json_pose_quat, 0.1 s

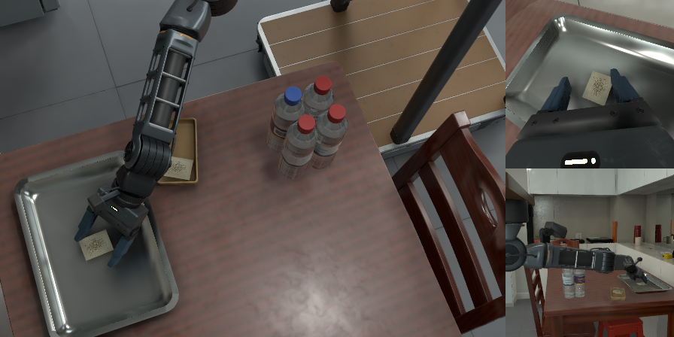R 1036 503 796, 62 41 -67, 56 -83 1, 74. Camera 970 926 2198, -19 -32 -93, -94 34 7
{"arm": {"position": [1.036, 0.503, 0.796], "rotation": [0.116, -0.872, -0.271, -0.392], "gripper": 0.074}}

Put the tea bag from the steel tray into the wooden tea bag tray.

{"arm": {"position": [1.039, 0.500, 0.795]}}
